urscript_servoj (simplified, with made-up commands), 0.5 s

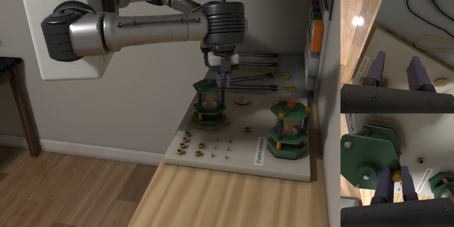R joints 93 4 -110 96 91 -70 -6, 443 75 186, 0 0 -100, 99 11 0, 17. L joints 66 69 -85 116 75 -79 -34, 424 352 153, 0 0 -100, 99 12 0, 42. Torso joints 534. Base. Camera 339 -1117 728, -6 87 -48, 100 4 -6
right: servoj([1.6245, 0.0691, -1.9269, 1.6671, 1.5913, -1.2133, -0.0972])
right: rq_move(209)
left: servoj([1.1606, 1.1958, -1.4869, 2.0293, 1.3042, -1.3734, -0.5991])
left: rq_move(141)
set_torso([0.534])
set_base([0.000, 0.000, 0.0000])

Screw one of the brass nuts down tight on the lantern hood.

right: servoj([1.6382, 0.0628, -1.9446, 1.6665, 1.6035, -1.1973, 0.8867])
right: rq_move(233)
set_base([0.000, 0.000, -0.0002])
